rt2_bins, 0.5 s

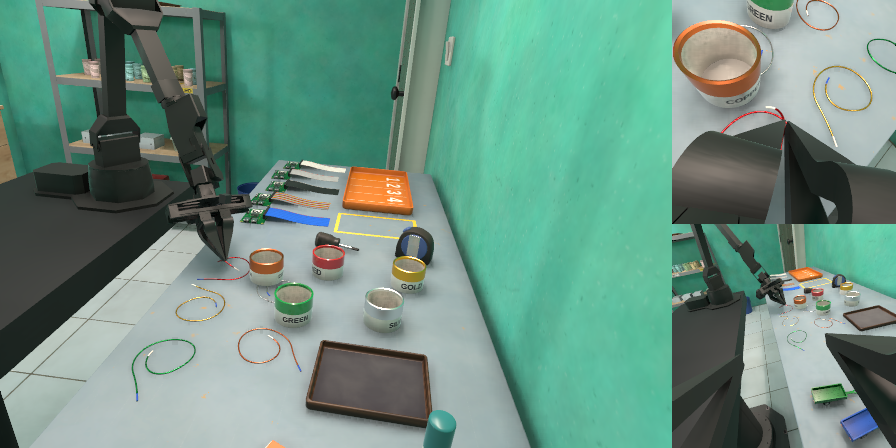R 307 -283 221, 15 95 -29, 99 -12 9, 66. L 381 237 39, 42 -52 -74, -77 -64 1, 1. Camera 624 -410 407, -6 91 -40, 99 10 7

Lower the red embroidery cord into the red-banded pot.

0 128 128 128 128 128 128 0 137 126 196 126 126 131 252
